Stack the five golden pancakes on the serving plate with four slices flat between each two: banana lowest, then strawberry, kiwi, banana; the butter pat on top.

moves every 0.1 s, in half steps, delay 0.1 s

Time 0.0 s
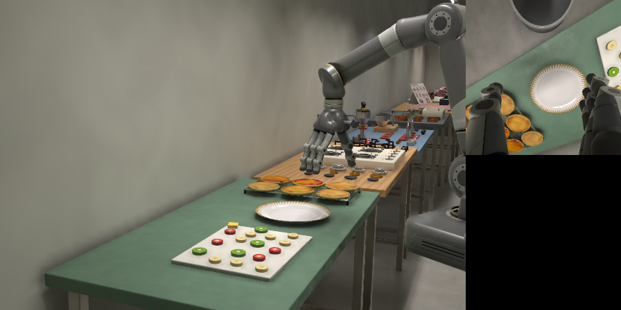C510 R578578675500600500417500445152t500408676i530590678m500590678r470590678e637475603

hold
B504500496
B515500487
B529499475
R500504506 B542499463
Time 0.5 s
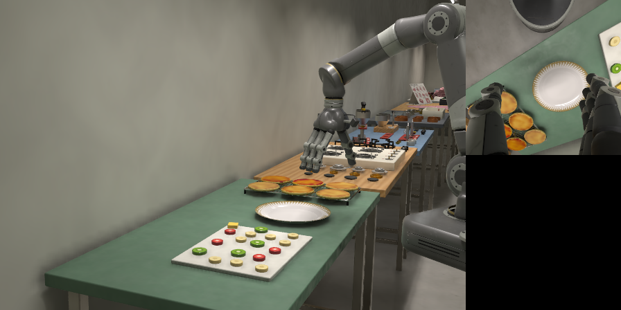C510 R580578686500600500414500449152t500408676i530590678m500590678r470590678e635475609

B552498456
R501500502 B557498451
B557497451
B555498452
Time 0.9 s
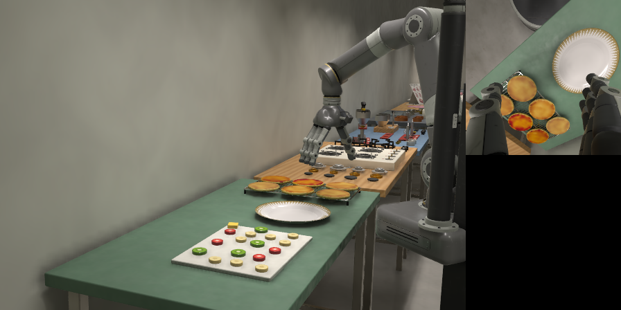C510 R585579716500600500408500461152t500408676i530590678m500590678r470590678e630475634

B548498459
B538499467
B525499479
B511500491
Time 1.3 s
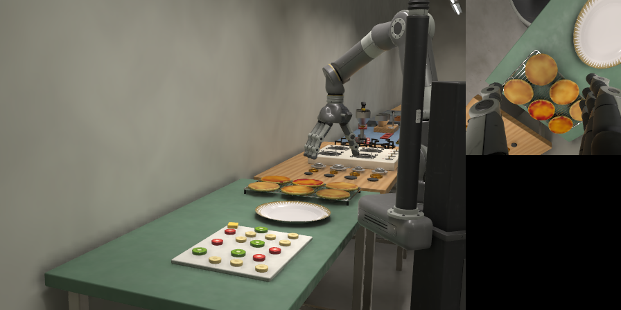C510 R592579738500600500404500471152t500408676i530590678m500590678r470590678e628475652

R499498496
hold
hold
hold
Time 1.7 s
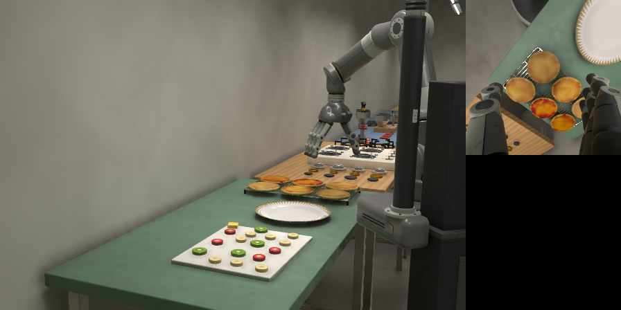C510 R592578738500600500404500471152t500408676i530590678m500590678r470590678e628475653

Ri500502499r500502499
Ri500510495r500510495
Ri500520490r500520490
Ri500523487r500523487
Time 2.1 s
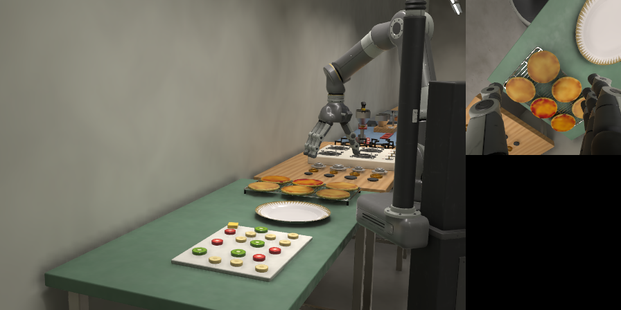C510 R592578738500600500404500471152t500408676i530604672m500590678r470604672e628475653

Ri500524484r500524484
hold
Ri500509492r500509492
hold
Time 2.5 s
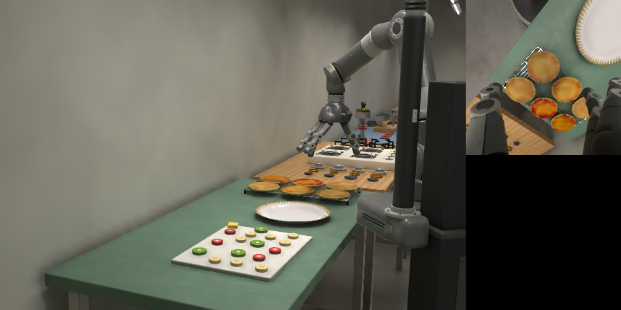C510 R592578738500600500404500471152t500407676i530623658m500590678r470623658e628475653

hold
R499498498500504500500t500508500m500493500
R499498496501510502500t500512500m500488500
R498500494499518502500t500511500m500489500
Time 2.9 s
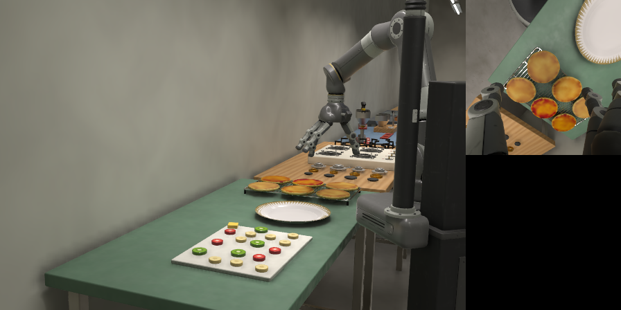C510 R592578737499600500403499477141t500417677i530624657m500580679r470624657e628475652

R500504492499526504500t500509499m500490499
R498508492500532506500t500507499m500489499
R500508492500534506500t500507500m500489500
R500512492499534504500t500507500m500488500
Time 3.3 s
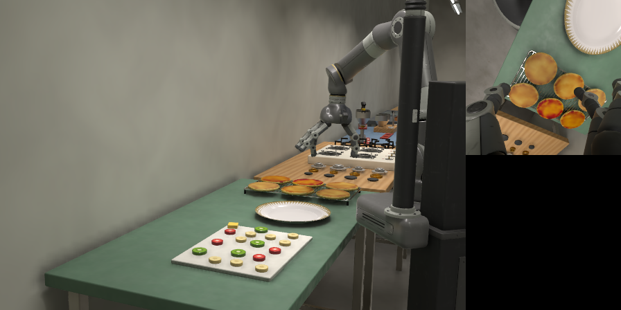C510 R592580736495600500400495501119t500425676i530624657m500567678r470624657e629474651

R498514492499534504500t500507500m500488500
R498514492502536506500t500508500m500488500
R500514492502536506500t500508499m500488500
R500514492502534506500t500508500m500488499
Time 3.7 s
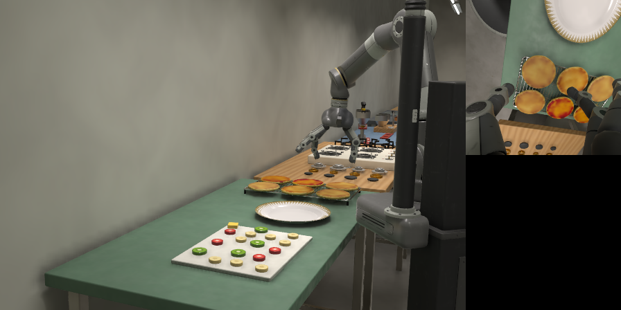C510 R591583734492600502405491529095t500434676i530624657m500552678r470624657e629474649

R498516494502534506500t500509500m500488494
R498518494504536505500t500509500m500491494
R498518494504536505500t500510500m500494493
R498516492504534505500t500510500m500498496
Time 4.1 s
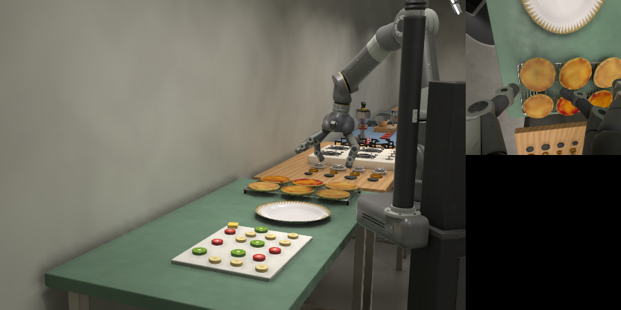C510 R591587733489599507415487551075t500442676i530624657m500541672r470624657e630473646

R498516494504534505500t500510499
R500518494503534503500t500511492
R500520494503534503500t500502500i500500501m500496499r500500501
R498518494505536503500t500509500i500497503m500486496r500497503
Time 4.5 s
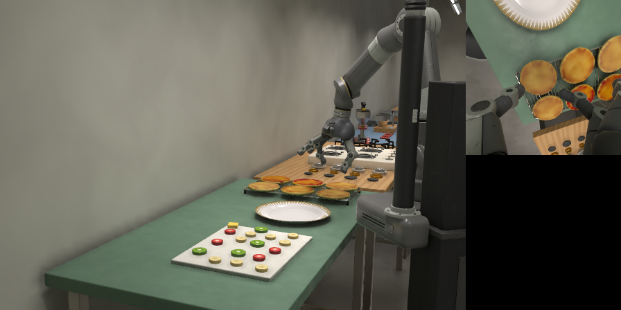C510 R591591732488599512432483572063t500454672i530625656m500540669r470625656e630473644

R498518492505536503500t500503494i500500501m500501500r500500501
R498518492505534505500t500507497i500498502m500497499r500498502
R498516494505534503500t500510496i500493506m500491498r500493506
R498516492505536503500t500499498i500501499m500503501r500501499
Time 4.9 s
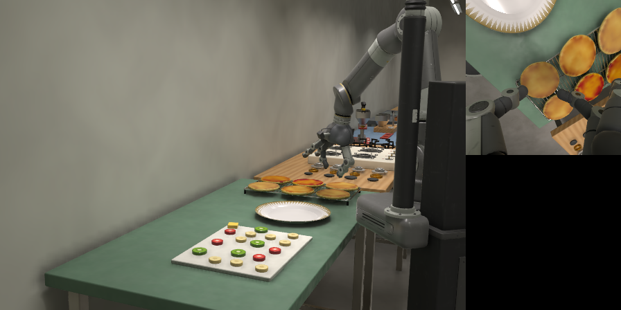C510 R590595730491598519458479588044t500463670i530620661m500530667r470620661e630472642

R498518492505536503500t500497497m500508502
R498518494506534500500t500494498
R498518494506534500500
R496518493504534501500m500502500
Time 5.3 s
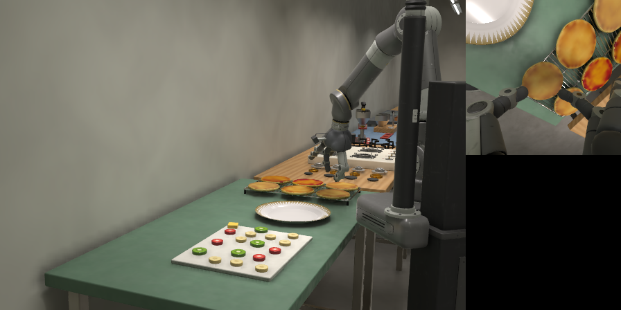C510 R590600729496597525484474595058t500458667i530625657m500540669r470625657e629472642

R496516493504532501500
R498516494506534500500
R498518492506536500500
R496518493506536498500
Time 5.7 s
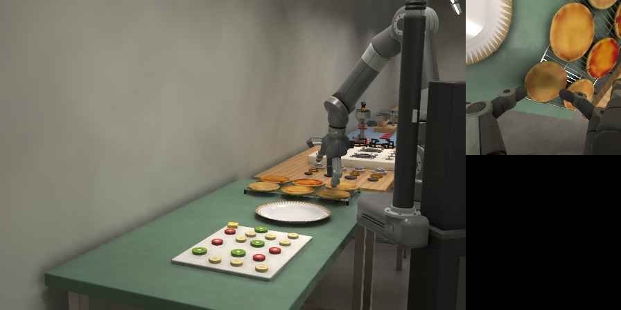C510 R589603728503596530509470595060t500457667i530625657m500540669r470625657e627473643

R496518493506536498500
R496518493506534498500
R498516492506532498500
R498512494504526499500
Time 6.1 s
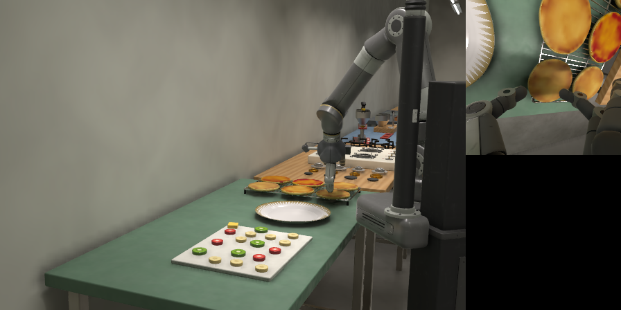C510 R589607726512594532533466588060t500457667i530625657m500540669r470625657e622474645

R499508496502518499500
R499504498502510499500
hold
hold
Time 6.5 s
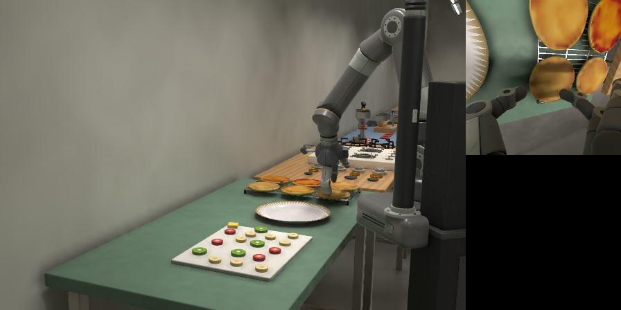C510 R589608726514594532538465586060t500457667i530625657m500540669r470625657e621474646

R500500500
R500502500
R501512502
R501524504
R500538506
R500544508
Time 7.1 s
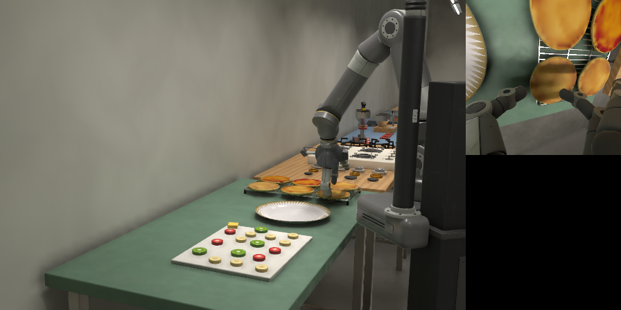C510 R589613727514594532538465586060t500457667i530625657m500540669r470625657e618476650

R504534515
R510516520
R509504518
R507500517t500502497m500498496
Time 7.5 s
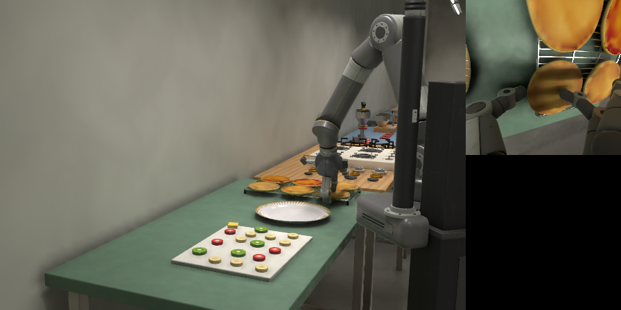C510 R590618730514594532538465586060t500457667i530625657m500540669r470625657e615478654

R505498509t500503498i500499501m500498499r500499501
Rt500503498i500494505m500497500r500494505
R499498498t500503499i500493506m500498501r500493506
R498502499t500500499i500502499m500498495r500502499
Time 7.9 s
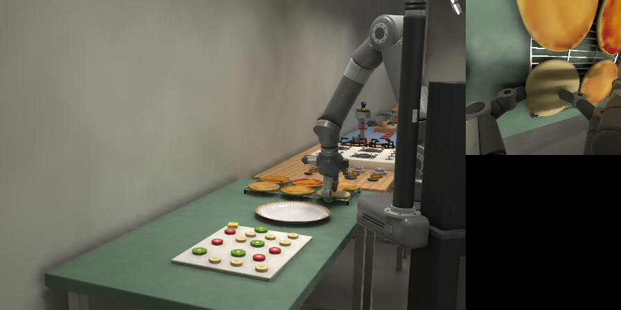C510 R591618731514594532538465586055t500460665i530622660m500538668r470622660e615478655

Rt500503494m500498493
Rt500503494m500498494
Rt500503495m500497497
Rt500502498
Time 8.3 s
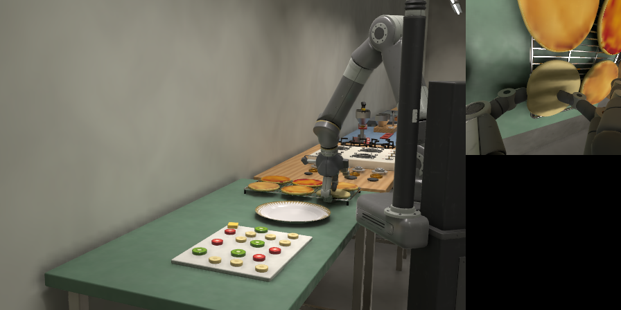C510 R591618731514594532538465586047t500464658i530624657m500534661r470624657e615478655

hold
Rt500498503m500497499
Rt500500502i500495504m500496498r500495504
Rt500503500i500501500m500497500r500501500
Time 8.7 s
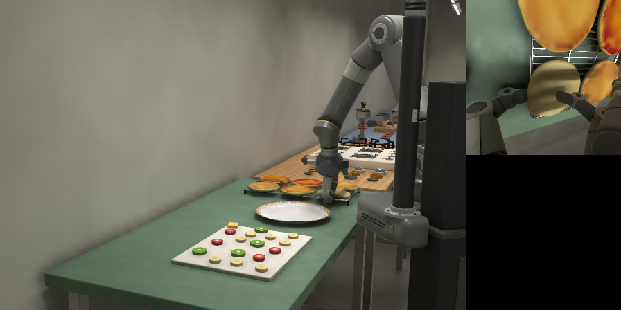C510 R591618731514594532538465586044t500463659i530623658m500531660r470623658e615478655

R499498498t500504499
R499496498t500504499m500497501
R500494500t500505499
R500494500t500503499i500499501m500498499r500499501
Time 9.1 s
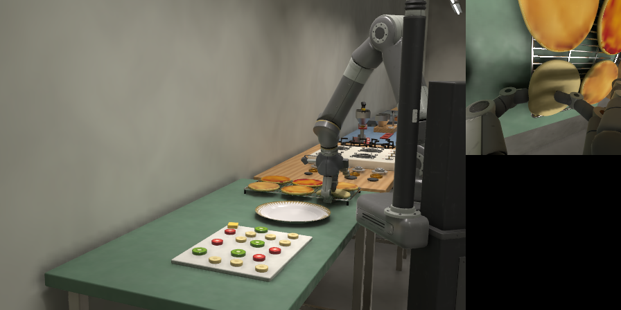C510 R590618731514594532538465586038t500467659i530624657m500528660r470624657e615478654

R501494502t500503499i500494505m500498499r500494505
R501496504t500502499i500493506m500498499r500493506
R501498504t500502499i500492506r500492506
R503498503t500507500i500505496m500496501r500505496
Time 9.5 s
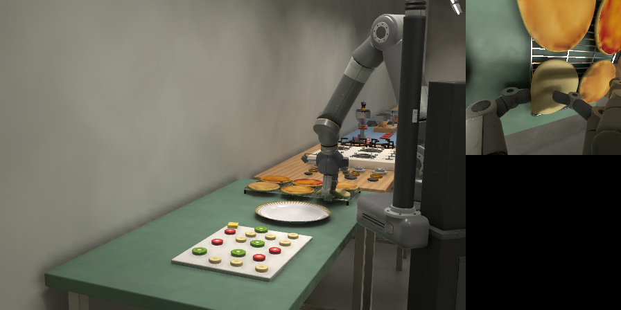C510 R591616732514594532538465586033t500469658i530619662m500526659r470619662e616477654

R503500503t500510500m500496501
R503500503t500508501m500493501
R501500504t500508500m500495500
R501500504t500502500m500495500
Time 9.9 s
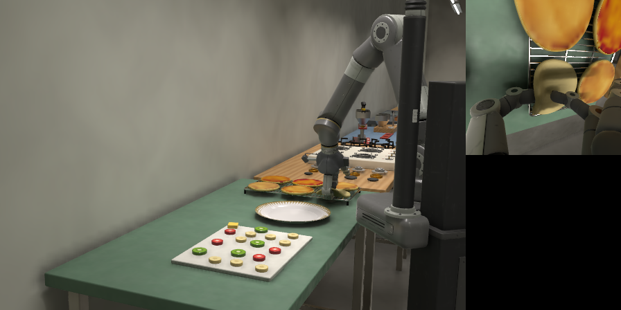C510 R591616732514594532538465586019t500478658i530625657m500520660r470625657e616478654

Rt500502500m500496500
Rt500502500
Rt500500499i500499501m500498499r500499501
Rt500501499i500496503m500497499r500496503
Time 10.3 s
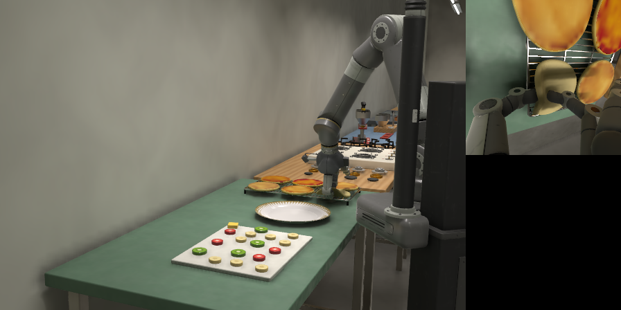C510 R591616733514594532538465586012t500480658i530625657m500516660r470625657e616478655

Rt500501500i500499500m500499500r500499500
Rt500501499i500499500m500498499r500499500
Rt500503500i500503498m500498500r500503498
Rt500501500i500501499r500501499
